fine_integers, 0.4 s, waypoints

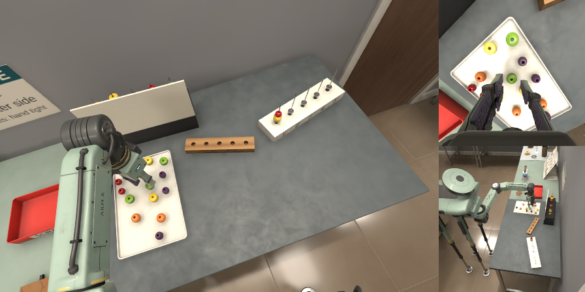R 671 308 921, 0 0 -100, -67 -75 0, 34. Base. Camera 382 125 1486, 48 -8 -88, -34 -94 -10
67114,30804,92095,29353,-11176,52,3407,0,0,0

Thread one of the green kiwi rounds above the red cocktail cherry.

67081,30795,88419,29347,-11174,46,3407,-7,11,0
